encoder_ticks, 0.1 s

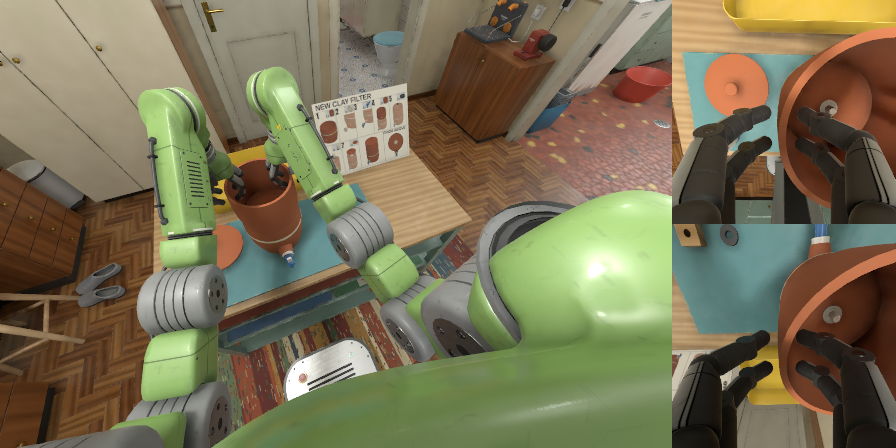R joints -14 13 76 35 111 156 35, 587 -83 283, 14 0 -99, 0 100 0, 25, tips 19 -21 146, 18 20 146, -18 20 146, -18 -21 147. L joints -13 12 79 32 114 153 -142, 586 89 285, 15 -1 -99, 0 -100 1, 25, tips 18 20 146, 18 -21 147, -18 -21 147, -18 20 147. Torso joints 758. Base. Camera 100 -26 770, 50 -20 -84, -38 -93 0
1891,2199,2911,2444,3308,3825,2451,25,19,-21,146,18,20,146,-18,20,146,-18,-21,147,1900,2179,2951,2417,3346,3785,432,25,18,20,146,18,-21,147,-18,-21,147,-18,20,147,758,0,0,2048

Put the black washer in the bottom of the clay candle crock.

1890,2195,2904,2454,3311,3822,2455,25,19,-21,146,18,20,146,-18,20,146,-18,-21,147,1900,2175,2943,2429,3350,3781,436,25,18,20,146,18,-21,147,-18,-20,147,-18,21,147,786,0,0,2048
